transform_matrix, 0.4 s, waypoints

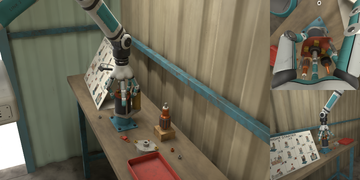R 623 205 157, 0 0 -100, 100 -8 0, 72, tips 0 -44 147, 113 -37 129, 26 35 147, -26 36 147, -112 -36 130. Camera 132 -825 757, 42 78 -45, 88 -47 0
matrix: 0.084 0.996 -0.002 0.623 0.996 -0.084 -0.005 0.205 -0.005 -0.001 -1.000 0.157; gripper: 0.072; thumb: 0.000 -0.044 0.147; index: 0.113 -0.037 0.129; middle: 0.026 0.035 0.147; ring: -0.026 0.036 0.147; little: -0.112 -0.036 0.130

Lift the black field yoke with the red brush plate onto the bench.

matrix: 0.084 0.996 -0.001 0.623 0.996 -0.084 -0.004 0.205 -0.005 -0.001 -1.000 0.177; gripper: 0.054; thumb: 0.000 -0.014 0.135; index: 0.103 -0.033 0.138; middle: 0.011 0.015 0.137; ring: -0.011 0.015 0.137; little: -0.102 -0.033 0.138
